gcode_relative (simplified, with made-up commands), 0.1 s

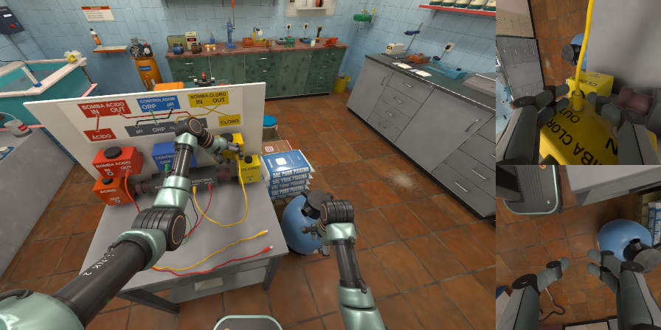R 392 -268 70, 0 -7 -100, 100 3 0, 25, tips 0 -22 146, 12 21 146, -12 20 146. L 679 53 240, 21 -61 -76, -12 76 -64, 26, tips 0 22 145, 12 -21 146, -12 -21 146. Base. Head 0 46. Camera 135 0 762, 70 0 -72, 0 -100 0

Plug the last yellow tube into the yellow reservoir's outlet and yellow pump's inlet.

T1 G91 G1 X0.0 Y0.0 Z0.0 A0.0 B0.0 C0.0 S25.0
T2 G91 G1 X-9.2 Y6.7 Z5.2 A0.3 B0.0 C0.5 S25.6
